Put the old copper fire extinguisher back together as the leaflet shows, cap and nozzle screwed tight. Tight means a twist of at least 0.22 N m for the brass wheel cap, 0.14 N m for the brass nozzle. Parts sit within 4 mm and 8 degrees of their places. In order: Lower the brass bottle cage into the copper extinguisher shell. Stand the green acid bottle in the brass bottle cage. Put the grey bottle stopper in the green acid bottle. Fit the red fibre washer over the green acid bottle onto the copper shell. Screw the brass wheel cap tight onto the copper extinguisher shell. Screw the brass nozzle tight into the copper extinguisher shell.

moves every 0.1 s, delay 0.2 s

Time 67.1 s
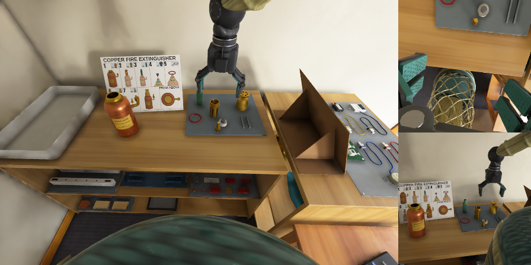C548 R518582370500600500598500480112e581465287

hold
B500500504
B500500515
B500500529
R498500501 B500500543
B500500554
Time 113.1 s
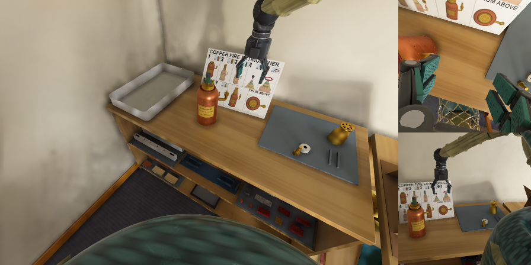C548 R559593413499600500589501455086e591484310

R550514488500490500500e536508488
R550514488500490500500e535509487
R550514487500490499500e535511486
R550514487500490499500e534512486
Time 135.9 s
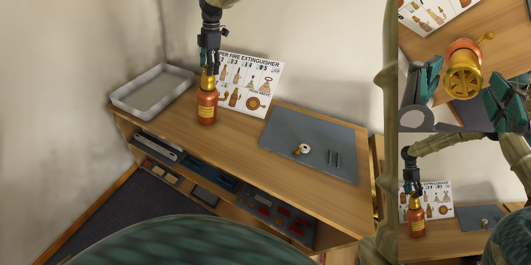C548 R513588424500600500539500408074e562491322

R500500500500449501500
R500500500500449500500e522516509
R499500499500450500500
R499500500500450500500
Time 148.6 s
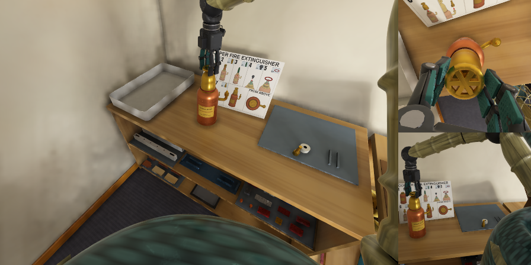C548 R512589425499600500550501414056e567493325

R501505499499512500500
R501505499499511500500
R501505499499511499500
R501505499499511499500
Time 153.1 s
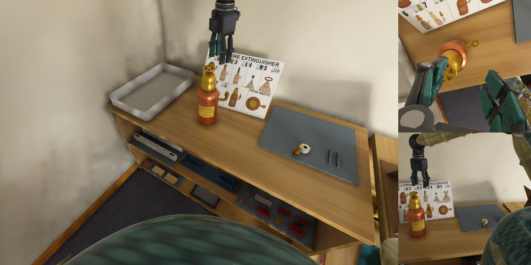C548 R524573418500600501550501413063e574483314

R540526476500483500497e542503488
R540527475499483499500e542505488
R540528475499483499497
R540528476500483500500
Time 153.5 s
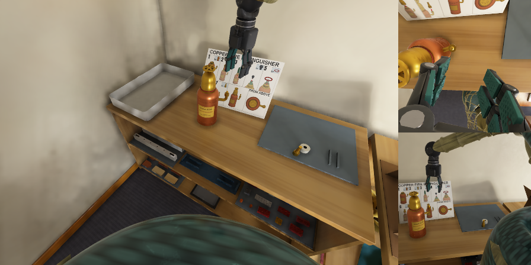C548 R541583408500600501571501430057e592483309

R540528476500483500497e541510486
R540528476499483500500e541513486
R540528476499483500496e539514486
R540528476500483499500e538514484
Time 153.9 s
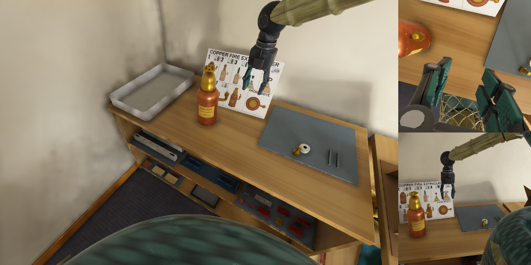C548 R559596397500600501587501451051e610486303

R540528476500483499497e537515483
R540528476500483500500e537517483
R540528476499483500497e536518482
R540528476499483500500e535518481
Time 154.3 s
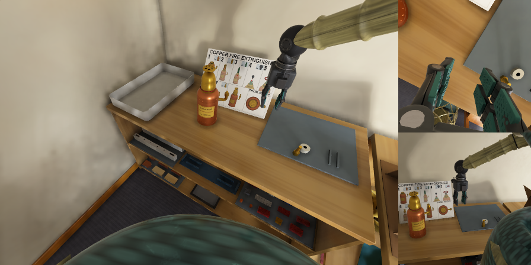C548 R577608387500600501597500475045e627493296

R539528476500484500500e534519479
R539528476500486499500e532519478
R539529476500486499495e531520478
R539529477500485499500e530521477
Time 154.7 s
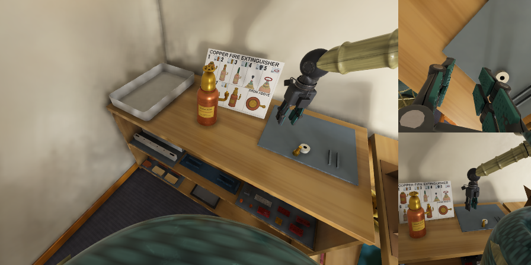C548 R594621376499600500600501500042e643501287

R536527479500484499500
R528523483500485500500
R519518488500488500500
R509513494500492499500
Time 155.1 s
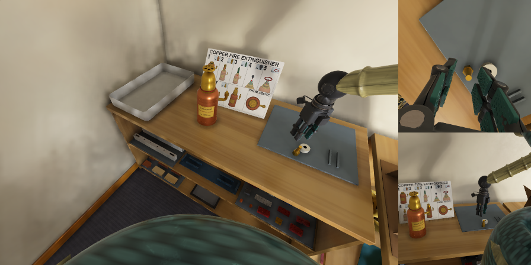C548 R611633367500600501597500523037e656510277

R503509498499496499497
hold
hold
hold
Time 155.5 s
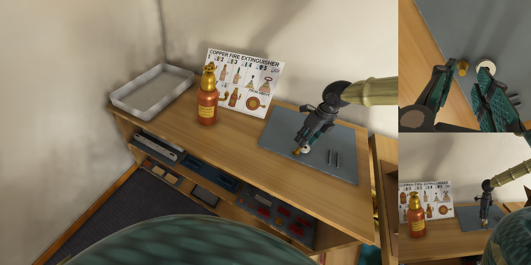C548 R615639364500600500594500533034e660514275

hold
R499500500
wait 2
R499506498e503505501
R498513497
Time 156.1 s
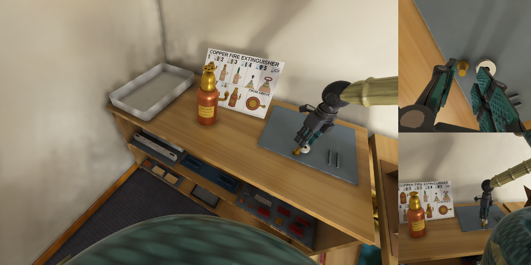C548 R614639364500600500595500533034e659514275

R498518498
R498518499
R499515499
R499511499501500500466
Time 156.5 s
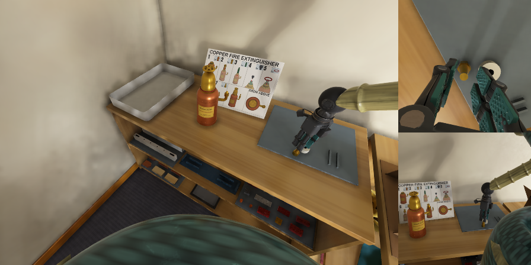C548 R614645363500600500595500533034e660517277

R500506499
R500502500
hold
R499500500
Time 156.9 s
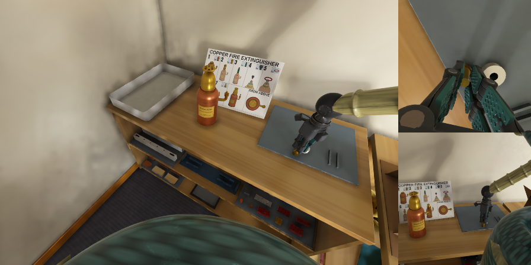C548 R614649363500600500595500533009e659518280

hold
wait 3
R499489500500497500500e503500494
R498477501500493500500e503496489
R495468503500488500500e501492488
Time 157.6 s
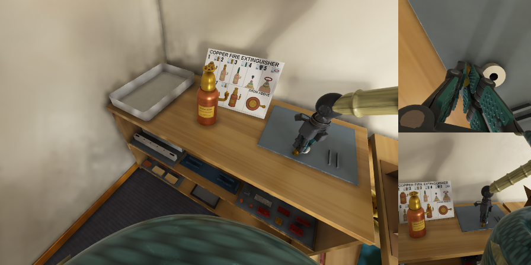C548 R614649363500600500595500533008e659518280

R490463506500483500500e499491491
R484464509500481500500e496490497
R480466512499481500500e492490504
R476469516499481499500e489491511
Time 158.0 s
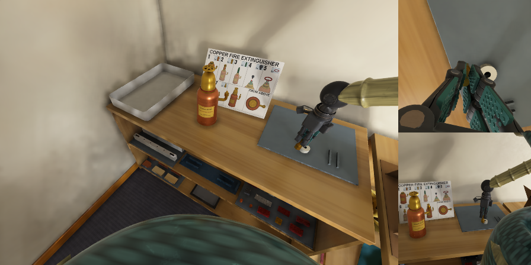C548 R612637365500600501587500549008e660515275

R471472519500481500500
R466475521500481500500
R463477523500481500500
R460479526500481500500e479495527
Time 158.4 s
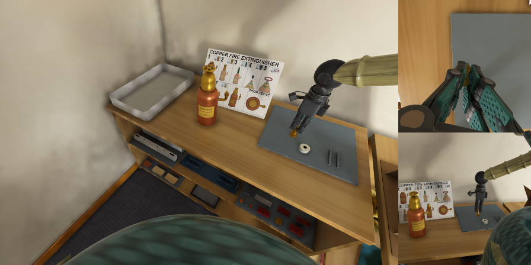C548 R602623371500600500570500572008e655511279

R459482527501481501500e479499528
R459483527501481501500e477498529
R460483526500481500500e476498528
R459483526500481500500e475499528
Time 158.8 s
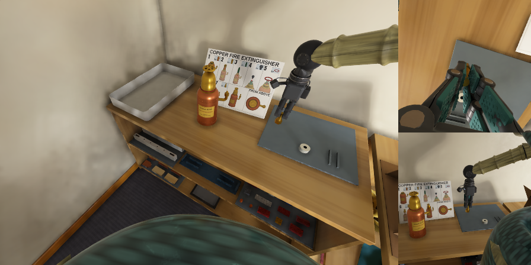C548 R585614382500600500546500589008e646508291

R459483526501481500500e475501527
R459482526501481501500e474501527
R459483525500481501500e472502527
R457483527500482500500e470502527
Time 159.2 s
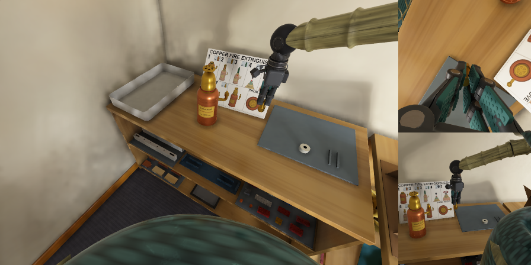C548 R567606394501600500519500598008e634508303

R456484528501483500500e467504528
R457485528501482500500e468505526
R460487526501481500500e469507525
R466491522501482500500e473507521
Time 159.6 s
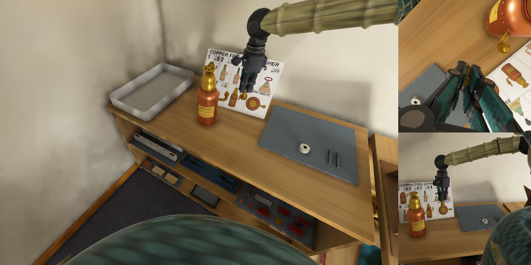C548 R549599405500600500491500600008e621509315

R472496517500483501500e479509517
R481499511500486501500e487508512
R489503507501490500500e493507508
R495506503501494500500
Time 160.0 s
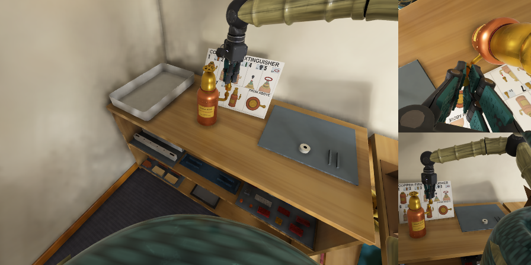C548 R534595415500600500464500593008e609512325

R498507501500496500500
R499504500500498500500
hold
hold
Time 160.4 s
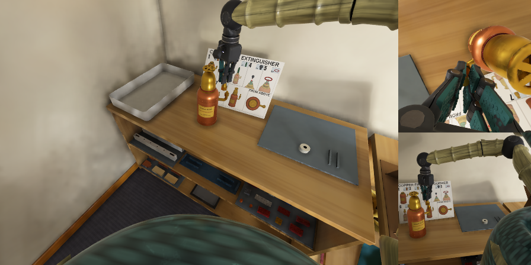C548 R530597417500600500454500589008e606515328

hold
R500500500
R502501501
R504501502
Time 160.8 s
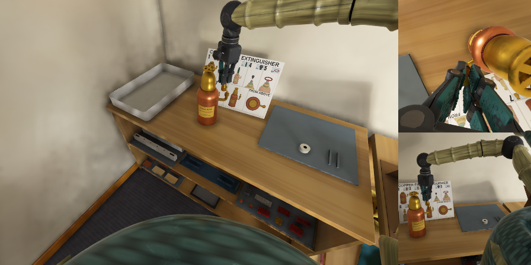C548 R530598417500600500454500589008e606515328

R504501503
R504501503
R504501502
R504501502
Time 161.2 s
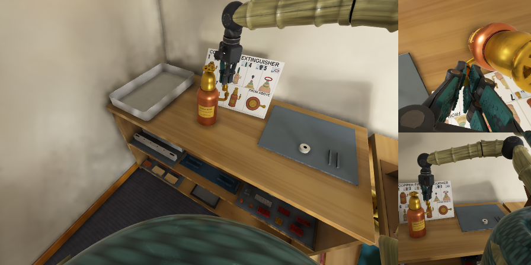C548 R532598418500600500454500589008e607515328

R504501503
R504501503
R504502502
R504503501
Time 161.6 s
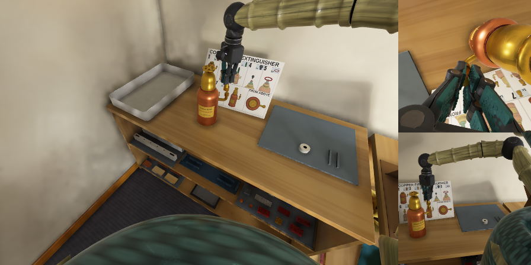C548 R534599419500600500454500589008e607516328

R503503501
R501504501
R500505500
R500505500
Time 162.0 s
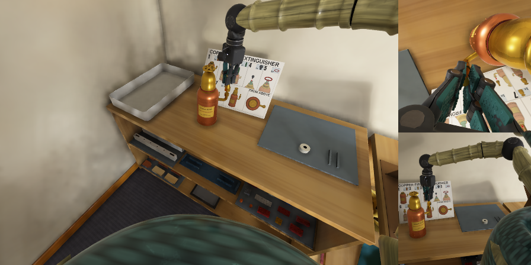C548 R535600420500600500454500589008e608517328

R500505500
R500504500
R500503500
R500499500
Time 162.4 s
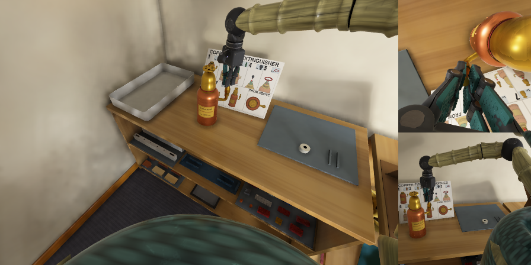C548 R535603420500600500454500589008e608518329

hold
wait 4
R500500500500514500500
R500500500500529500500
R500500500500541500500e491487497
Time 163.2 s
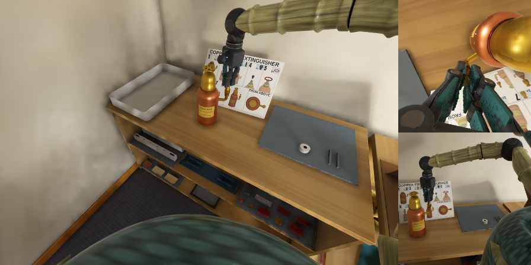C548 R535603420500600500456500590008e608518329

R500500500500548500500
R500500500500552500500e485482496
R500500500500552499500
R500500500500552499500e482482495
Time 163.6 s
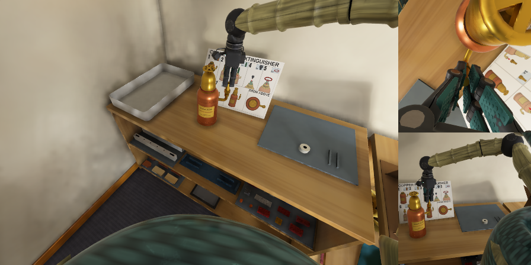C548 R535603420500600500519500598008e604512328

R500500500500552500500
R500500500500552500500
R500500500499552499500e477482496
R500500500499552499500
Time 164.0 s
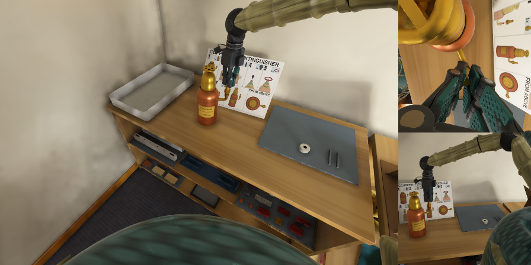C548 R535603420499600501583500556008e597504325

R500500500500551499500
R500500500500552499500e472484494
R500500500500552499500
R501501500500552499500
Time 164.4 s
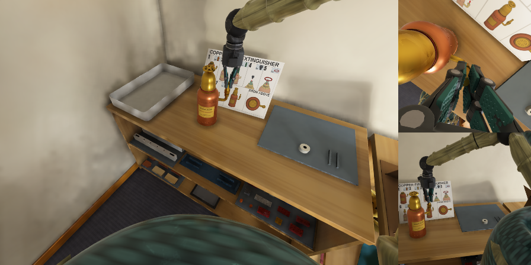C548 R535603420500600500598500481008e586496323

R501501500500552499500e468486495
R501501500500552499500
R501501500500552499500
R500501500499552499500e464491496
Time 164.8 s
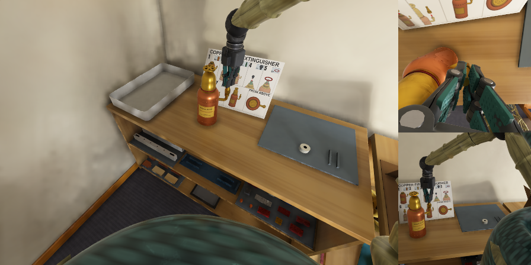C548 R535603420500600501556501417008e574490321

R500501500499551499500
R501501500500551499500
R501501500500551499500e463497495
R501501500500552499500
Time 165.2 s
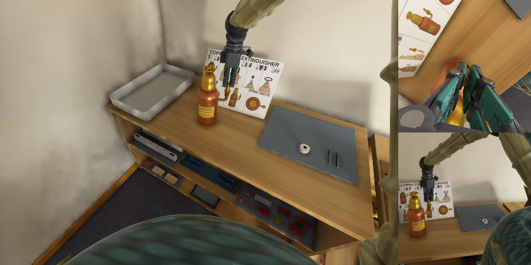C548 R535603420499600500481500402008e559486319

R501501500500551499500
R501501500500545499500e470502498
R501501500500535499516e490501500
R501501500500522500500
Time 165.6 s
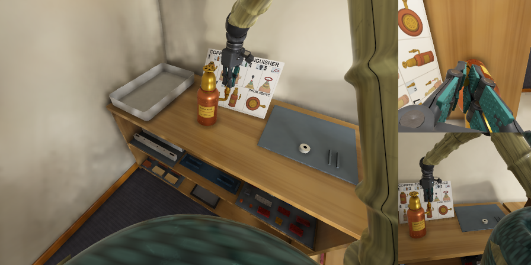C548 R535603420500600500418500443008e543485317

R501501500500510500500
hold
hold
hold
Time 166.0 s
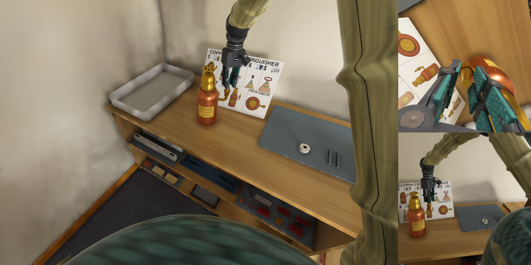C548 R535603420500600501405500468024e539485316

hold
hold
hold
R500500500500486500500e512500501
